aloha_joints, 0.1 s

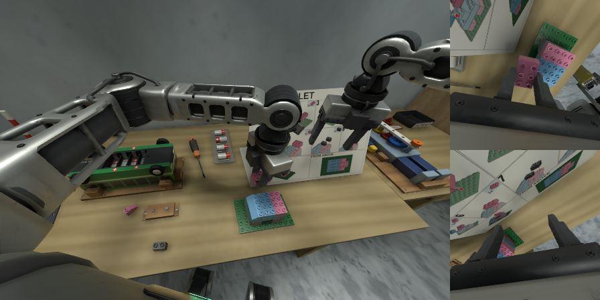R joints 102 43 -98 96 -82 90 54, 471 -200 182, 0 -1 -100, -4 -100 1, 78. L joints 84 11 -87 102 85 -93 31, 363 -26 118, 0 1 -100, -86 -51 0, 31. Torso joints 410. Base. Head 12 46. Camera 118 17 464, 67 15 -72, 21 -98 0
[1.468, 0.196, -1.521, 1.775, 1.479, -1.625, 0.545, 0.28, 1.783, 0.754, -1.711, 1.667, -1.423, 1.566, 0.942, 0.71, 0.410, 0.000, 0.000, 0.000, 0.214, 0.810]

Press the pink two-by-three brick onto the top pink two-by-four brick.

[1.455, 0.055, -1.536, 1.724, 1.460, -1.618, 0.521, 0.19, 1.783, 0.754, -1.711, 1.667, -1.423, 1.566, 0.942, 0.71, 0.410, 0.000, 0.000, 0.000, 0.214, 0.810]
